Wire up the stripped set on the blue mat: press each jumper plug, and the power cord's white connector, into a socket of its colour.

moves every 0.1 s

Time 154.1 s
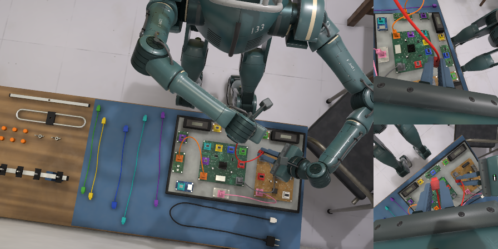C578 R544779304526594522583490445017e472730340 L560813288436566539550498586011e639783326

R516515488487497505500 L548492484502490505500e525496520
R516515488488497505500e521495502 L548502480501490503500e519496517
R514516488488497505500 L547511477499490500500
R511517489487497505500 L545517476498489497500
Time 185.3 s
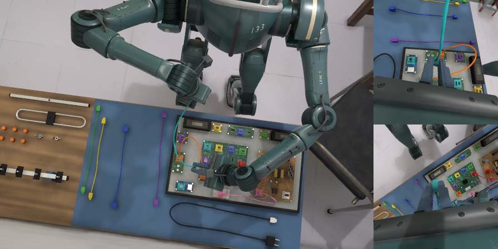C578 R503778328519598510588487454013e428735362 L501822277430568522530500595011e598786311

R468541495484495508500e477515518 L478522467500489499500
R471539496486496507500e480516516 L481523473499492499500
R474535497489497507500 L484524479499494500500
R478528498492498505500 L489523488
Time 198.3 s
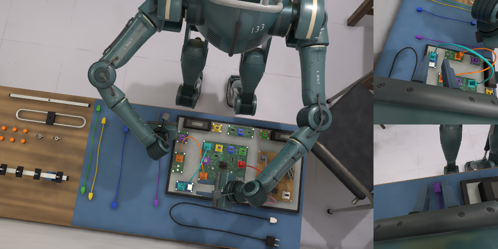C578 R474850331505570571600500494025e429783346 L505818260427567511515500599026e595783311

R500512500
R500509500
hold
hold
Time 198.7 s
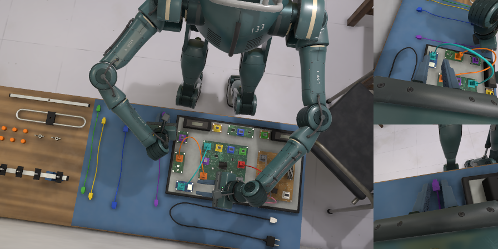C578 R474854331505571571600499493025e430785346 L505818260427567511515500599026e595783311

hold
R500500500500500500475
hold
hold
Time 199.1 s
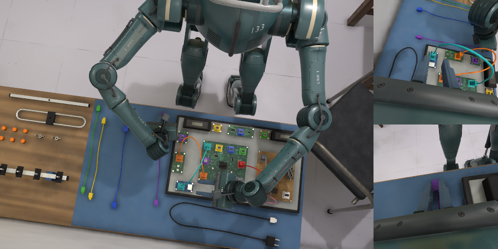C578 R474854331505571571600499493013e430785346 L505818260427567511515500599026e595783311

hold
hold
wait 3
R501488500 L500500500500500500508
R501475501
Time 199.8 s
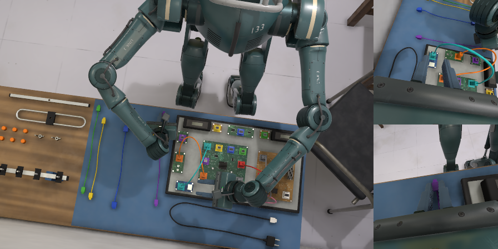C578 R474851331505571570600499493013e429784346 L505818260427567511515500599032e595783311

R502462501500501500500
R503456502499503500500e490476507
R500450500497505501500
R496447498495507501500
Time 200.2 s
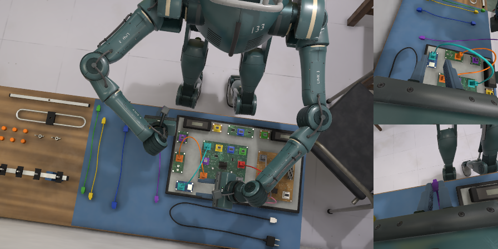C578 R475832331508573568599500488013e425775349 L505818260427567511515500599034e595783311

R488449495492508502500
R482450492489508502500
R479452490487509503500
R480452489485509504500 L500498500
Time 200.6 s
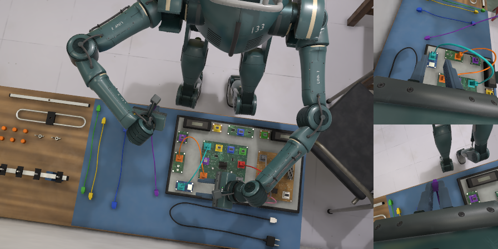C578 R468811328513584553597500476013e418765358 L505818260427567511515500599034e595783311

R486451490486510504500 L500489500
R494450492489510504500e497475514 L501477501500501500500
R507449496494510503500 L502465505499504500500
R520451500499510501500e510473498 L504460512499508500500
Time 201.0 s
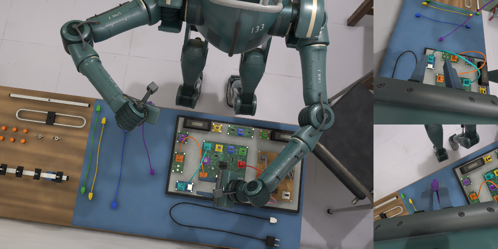C578 R467791325515591539592501462013e416755364 L506808262427567514519501598034e595780310

R532455504505511498500e515471493 L507464527500511501500e515484500
R539459507510511495500 L512475541500513502500e529493502
R543464509513510493500 L515489550500515502500e533500503
R544468509514509492500 L514498553500516501500
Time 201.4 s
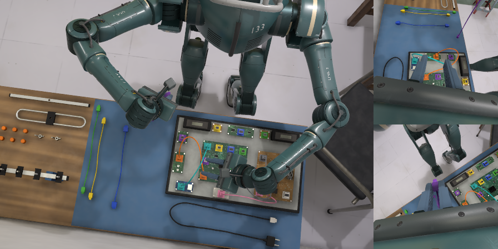C578 R481776328526585546587501450013e423745360 L510799276429566525535502594034e605776311

R545469510513508492500 L510509554500516499500
R546468510512508492500 L507516554499515497500
R544470510509507493500 L503523552499515496500
R539473509506505495500 L499525548499513496500
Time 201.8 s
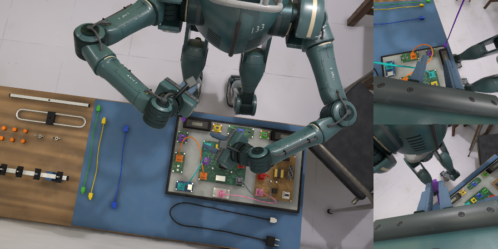C578 R502762332541572556580501440013e430741355 L513806300440569540556502583034e612779312

R530476507502503496500 L495525542500509497500
R523479505500502497500 L493523535500506499500e501508501
R514482504 L491522526
R507486502 L490517517
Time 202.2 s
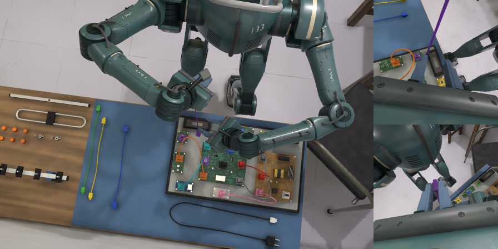C578 R510754334544570556579499438013e434737353 L510814313444570544562501579034e613783313

R502492500 L493510509
L497504503
hold
hold
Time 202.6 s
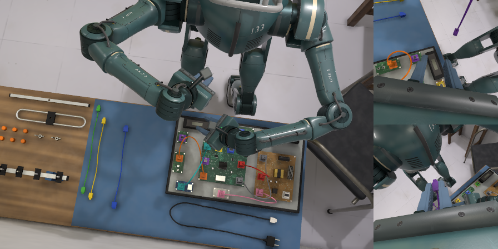C578 R510752334545570556578499438013e435736353 L509817315444570544562501579034e612785313

hold
hold
hold
hold
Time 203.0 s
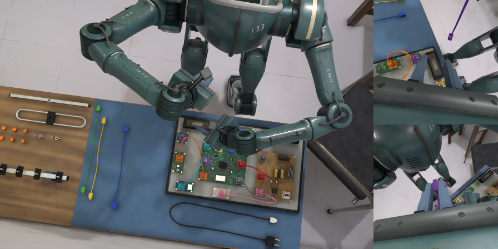C578 R510752334545570556579499438013e435736353 L509817315444570544562501579034e612785313

hold
hold
hold
hold
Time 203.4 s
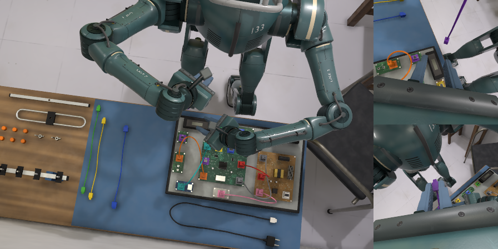C578 R510752334545570556579499438013e435736353 L509817315444570544562501579034e612785313

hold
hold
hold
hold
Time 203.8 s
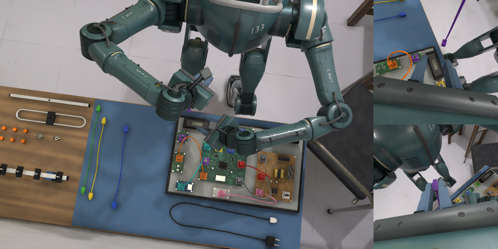C578 R510752334545570556579499438013e435736353 L509817315444570544562501579034e612785313

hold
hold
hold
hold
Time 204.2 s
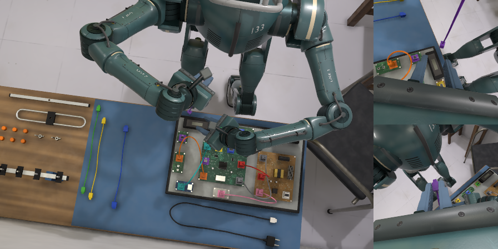C578 R510752334545570556579499438013e435736353 L509817315444570544562501579034e612785313

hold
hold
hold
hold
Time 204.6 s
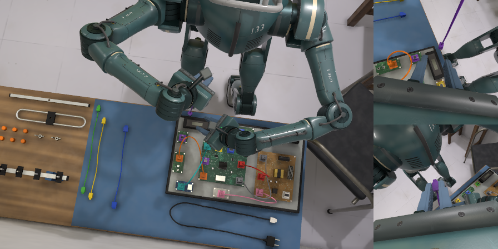C578 R510752334545570556579499438013e435736353 L509817315444570544562501579034e612785313

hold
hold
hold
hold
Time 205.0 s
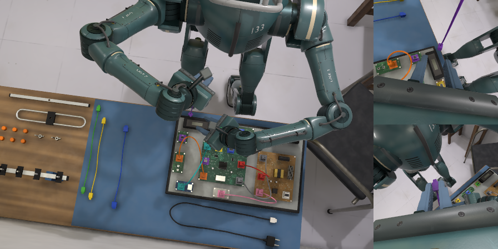C578 R510752334545570556579499438013e435736353 L509817315444570544562501579034e612785313

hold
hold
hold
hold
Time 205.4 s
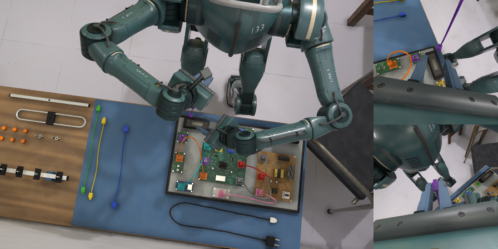C578 R510752334545570556579499438013e435736353 L509817315444570544562501579034e612785313

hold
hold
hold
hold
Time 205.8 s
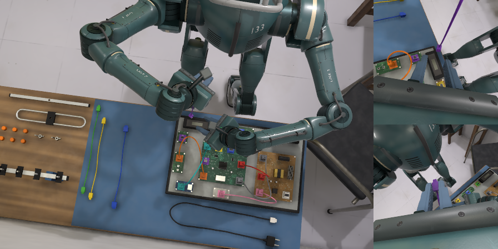C578 R510752334545570556579499438013e435736353 L509817315444570544562501579034e612785313

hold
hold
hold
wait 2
L495504506502502500500
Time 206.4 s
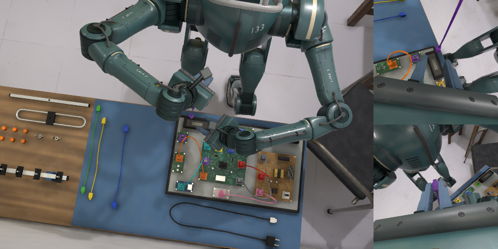C578 R510752334545570556579499438013e435736353 L509817315444570544562501579034e612785313

L490509512503503499500
L487515515
L486517514501501500500
L487516512
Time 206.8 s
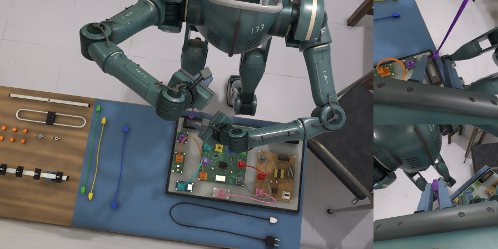C578 R510752334545570556579499438013e435736353 L504822320446569547564498577034e607788312

L488514510
L491512508
L493509506
L496505503
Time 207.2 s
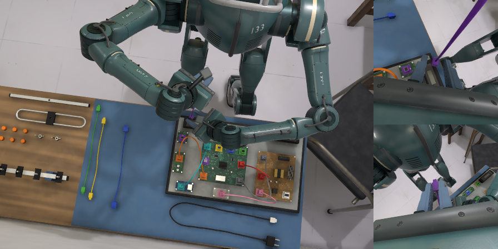C578 R510752334545570556579499438013e435736353 L500827324446569548564498576034e604791312

L499502501
hold
hold
L501499499500500500466
hold
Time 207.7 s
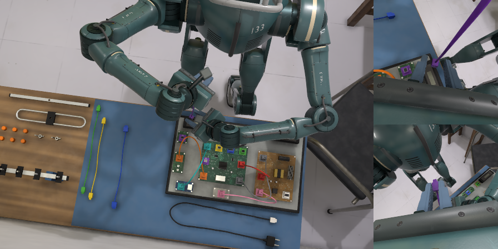C578 R510752334545570556579499438013e435736353 L500827324446569548564498576033e604791313

L501499499
hold
hold
hold
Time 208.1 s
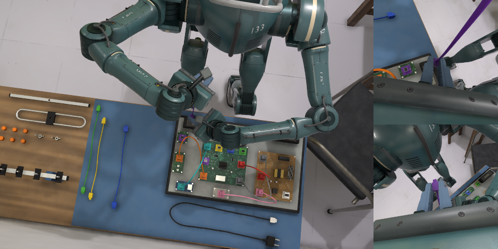C578 R510752334545570556579499438013e435736353 L500827324446569548564498576011e604791313

hold
hold
R496510497498499501500e497500502 L505496491500499500500
R491520494495499502500 L512491481499498500500
R488529490491498503500 L523486475499494500500
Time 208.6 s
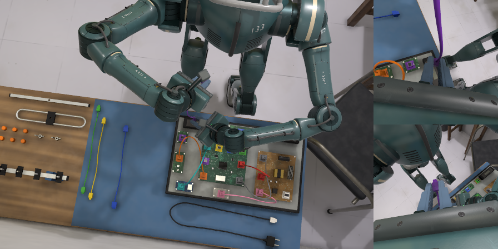C578 R508757332543573553579498439013e434737353 L503825319444569546563499578011e606790313

R486533488488498504500 L530484474498490499500
R486535488486497506500 L536487470498486499500
R484536488485496507500 L537491466498483499500
R484537488484496507500 L534499461500481500500e535493512
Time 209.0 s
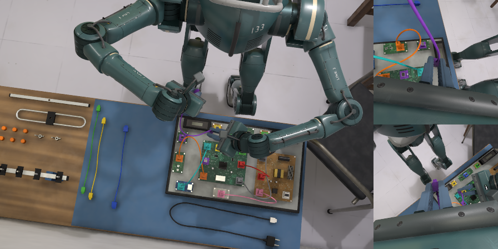C578 R502772327534586539583493444013e430740355 L518820306437571531544500590011e621786316

R483536489484496507500 L526506458500482501500
R482536489484496507500 L511516458501483503500
R482537488485496507500 L496523460501483504500
R482536488487496506500e490507508 L482526471501486504500
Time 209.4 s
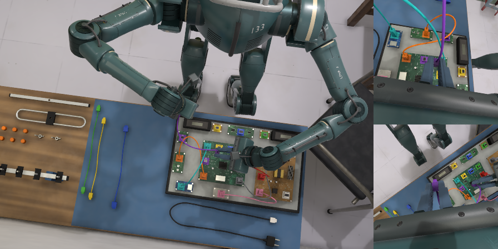C578 R495787323524595521587489451013e425743358 L521827289428568516521500598011e626788319

R484533490489496506500 L474524484500490502500
R486528492491498505500 L477524494500495501500
R490523494494499503500 L486522497
R494513496 L495515499
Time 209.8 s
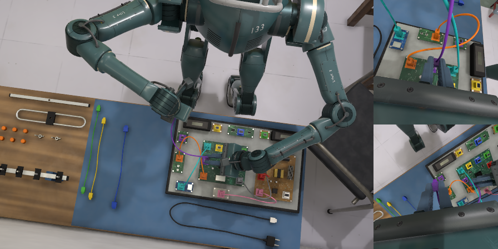C578 R490798320518598511589489455013e422746360 L513836286426566512515499599011e619794317

R498505499499500501500
R500500500
hold
L500501500
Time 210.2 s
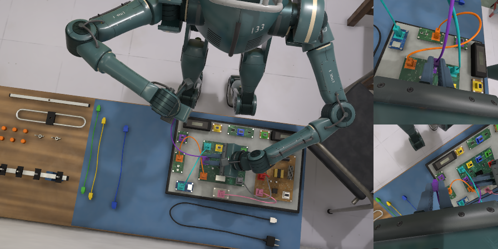C578 R489799320517598510589489455013e422747360 L513837286426566512515500599011e619794317

L500505500
L499510500500500499500
L499511500
L500509500
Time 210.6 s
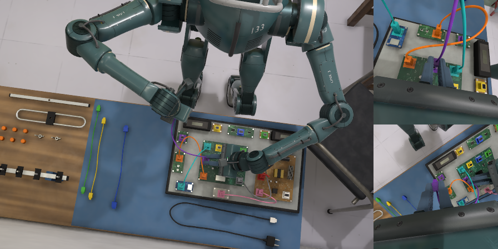C578 R489799320517598510589489455013e422747360 L512840286427567512515499599011e618796317

L500507500
L500506500
L500506500
L500506500
